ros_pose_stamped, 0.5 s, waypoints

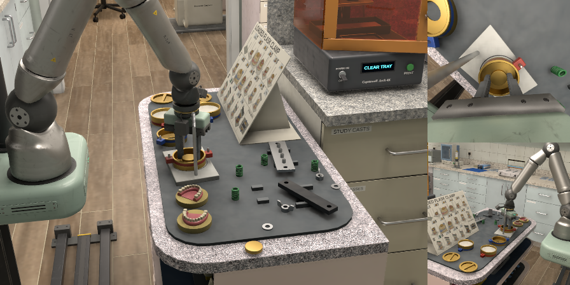R 407 50 45, 0 0 -100, 87 -49 0, 36. Base. Camera 283 -1300 741, 13 89 -44, 99 -15 -3
pose: {position: {x: 0.4074, y: 0.0503, z: 0.0446}, orientation: {x: -0.863, y: -0.506, z: -0.001, w: 0.000}}
gripper: {position: 0.0361}
base: {forward: 0.0000, left: 0.0000, turn_left: 0.000}

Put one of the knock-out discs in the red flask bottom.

pose: {position: {x: 0.4075, y: 0.0503, z: 0.0378}, orientation: {x: -0.862, y: -0.506, z: -0.001, w: -0.001}}
gripper: {position: 0.0280}
base: {forward: 0.0000, left: -0.0001, turn_left: 0.000}
